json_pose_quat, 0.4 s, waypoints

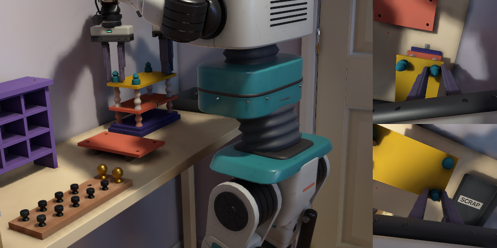R 522 -193 186, 0 0 -100, 38 -93 0, 34. L 572 2 186, 0 0 -100, 88 47 0, 34. Base. Camera -673 1049 510, 64 -71 -29, -75 -66 -4
{"right": {"position": [0.522, -0.193, 0.186], "rotation": [0.002, 0.981, 0.194, 0.000], "gripper": 0.034}, "left": {"position": [0.572, 0.002, 0.186], "rotation": [0.000, 0.516, 0.857, 0.002], "gripper": 0.034}, "base": [0.000, 0.000, 0.000]}

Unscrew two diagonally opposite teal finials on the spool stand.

{"right": {"position": [0.521, -0.193, 0.186], "rotation": [0.002, 0.998, -0.059, 0.000]}, "left": {"rotation": [0.001, 0.713, 0.702, 0.002]}}
